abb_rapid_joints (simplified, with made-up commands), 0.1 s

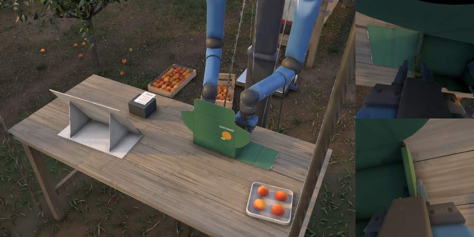R joints -22 -11 86 -11 -54 28, 408 -118 21, 39 -1 -92, -1 -100 0, 13. L joints -17 -2 93 0 -90 17, 405 112 88, 1 0 -100, -1 -100 0, 35. Torso joints 845. Base. Camera 1562 483 1120, -67 -43 -61, -52 85 -3
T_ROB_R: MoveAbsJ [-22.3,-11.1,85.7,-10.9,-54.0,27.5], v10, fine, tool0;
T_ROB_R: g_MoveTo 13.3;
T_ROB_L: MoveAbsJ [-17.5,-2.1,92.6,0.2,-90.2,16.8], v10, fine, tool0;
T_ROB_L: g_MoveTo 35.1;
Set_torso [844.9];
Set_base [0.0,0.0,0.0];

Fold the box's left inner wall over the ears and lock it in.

T_ROB_R: MoveAbsJ [-22.3,-10.6,83.7,-11.6,-51.7,28.4], v80, fine, tool0;
T_ROB_R: g_MoveTo 3.8;
T_ROB_L: MoveAbsJ [-10.8,-3.3,96.7,0.2,-93.6,10.2], v300, fine, tool0;
T_ROB_L: g_MoveTo 1.9;
Set_base [0.2,0.0,0.0];
